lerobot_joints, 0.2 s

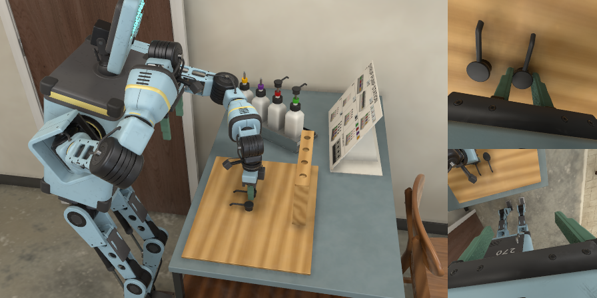R joints 133 41 -68 113 128 -115 85, 318 -181 433, 0 0 -100, 0 -100 0, 110. L joints 93 11 -93 76 -102 81 66, 505 19 22, 1 0 -100, 1 100 0, 32. Torso joints 481. Base. Camera 716 -1235 1172, -19 78 -60, 98 21 -4
{"right_j1.pos": 133.0, "right_j2.pos": 40.7, "right_j3.pos": -68.4, "right_j4.pos": 112.7, "right_j5.pos": 127.5, "right_j6.pos": -115.2, "right_j7.pos": 84.8, "right_grip.pos": 100, "left_j1.pos": 92.6, "left_j2.pos": 10.8, "left_j3.pos": -93.2, "left_j4.pos": 76.2, "left_j5.pos": -102.0, "left_j6.pos": 81.2, "left_j7.pos": 66.1, "left_grip.pos": 29, "t1.pos": 480.6, "forward.pos": 0.0, "left.pos": 0.0, "turn_left.pos": 0.0}

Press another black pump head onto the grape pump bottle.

{"right_j1.pos": 133.0, "right_j2.pos": 40.7, "right_j3.pos": -68.4, "right_j4.pos": 112.7, "right_j5.pos": 127.5, "right_j6.pos": -115.2, "right_j7.pos": 84.8, "right_grip.pos": 100, "left_j1.pos": 92.9, "left_j2.pos": 11.0, "left_j3.pos": -93.0, "left_j4.pos": 76.5, "left_j5.pos": -101.7, "left_j6.pos": 81.6, "left_j7.pos": 66.2, "left_grip.pos": 0, "t1.pos": 480.6, "forward.pos": 0.0, "left.pos": -0.1, "turn_left.pos": 0.0}
